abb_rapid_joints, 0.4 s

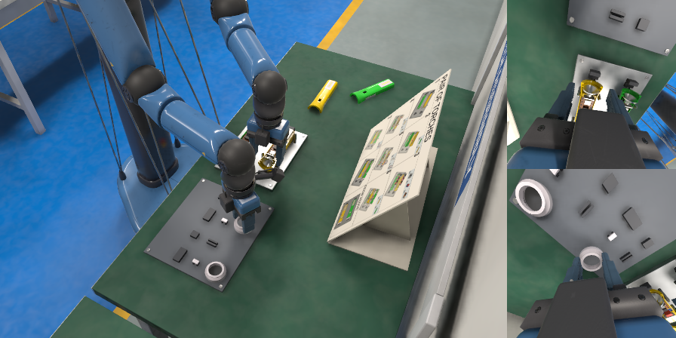R joints 12 22 74 1 -95 104, 563 -314 46, 1 2 -100, -90 44 0, 38. L joints -38 33 60 1 -93 -42, 508 -125 69, -2 -2 -100, -99 -17 2, 61. Torso joints 717. Base. Camera 943 -802 940, -38 54 -75, 83 56 -2
T_ROB_R: MoveAbsJ [12.1,22.1,74.0,1.3,-95.5,104.5], vmax, fine, tool0;
T_ROB_R: g_MoveTo 38.4;
T_ROB_L: MoveAbsJ [-37.9,32.9,60.4,1.4,-93.4,-42.1], vmax, fine, tool0;
T_ROB_L: g_MoveTo 61.4;
Set_torso [717.2];
Set_base [0.0,0.0,0.0];

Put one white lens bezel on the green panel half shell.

T_ROB_R: MoveAbsJ [17.5,16.0,85.5,21.1,-93.7,110.0], vmax, fine, tool0;
T_ROB_R: g_MoveTo 32.5;
T_ROB_L: MoveAbsJ [-33.5,34.8,61.9,11.6,-96.0,-19.9], vmax, fine, tool0;
Set_base [0.1,-0.1,0.0];
